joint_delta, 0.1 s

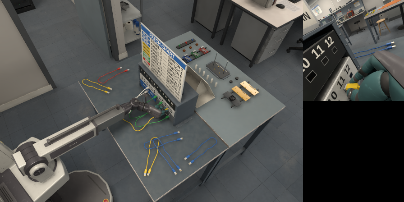R joints 8 80 180 -70 -46 158, 849 -239 135, 88 -21 -43, -24 -97 -2, 0, tips 12 43 121, 15 65 123, 7 33 70, -8 29 64, -17 31 56. Torso joints 704. Base. Camera 138 -742 1400, 44 40 -80, 67 -74 0

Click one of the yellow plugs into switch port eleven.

R500501498501497498500t503494499i501495499m499502512r500501510l500501510 B500500500
